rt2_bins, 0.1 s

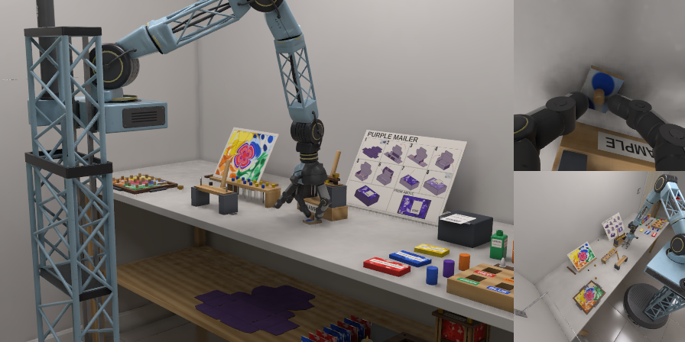R 620 -282 37, 12 1 -99, -18 98 -1, 19, tips 0 -24 176, 30 124 157, 0 19 178, -30 124 157. Camera -823 -1824 583, 61 77 -19, 79 -62 0

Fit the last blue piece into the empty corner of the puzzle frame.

0 128 128 127 128 128 128 240 128 130 127 128 128 128 128 126 128 128 128 128
